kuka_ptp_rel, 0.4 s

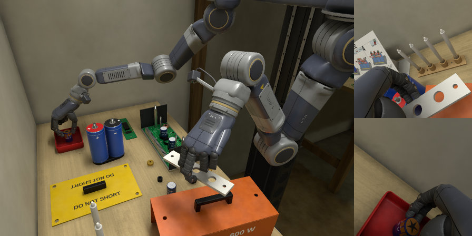R joints 45 46 -42 46 38 -48 -15, 625 -438 52, 0 0 -100, 100 -9 0, 23, tips 14 27 124, 23 66 125, 6 65 125, -10 43 56, -22 42 51. L joints -33 20 19 124 -26 -107 16, 431 161 242, 0 0 -100, -95 -31 0, 30, tips 15 -23 124, 24 -68 126, 7 -68 125, -10 -43 56, -22 -42 51. Torso joints 689. Base. Camera 685 471 611, -46 -72 -51, -85 53 3

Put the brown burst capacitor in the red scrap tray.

R: PTP_REL {A1 -0.34, A2 -0.09, A3 0.15, A4 -1.17, A5 0.34, A6 0.97, A7 -0.67}
R: GRIP(8.7)
R: SET_thumb({thumb_x 0.0, thumb_y -9.4, thumb_z 2.3})
R: SET_index({index_x 0.7, index_y 4.1, index_z 1.1})
R: SET_middle({middle_x 0.0, middle_y 4.0, middle_z 1.4})
L: PTP_REL {A1 -0.01, A2 0.03, A3 -0.01, A4 -0.05, A5 -0.02, A6 0.01, A7 0.01}
L: GRIP(15.3)
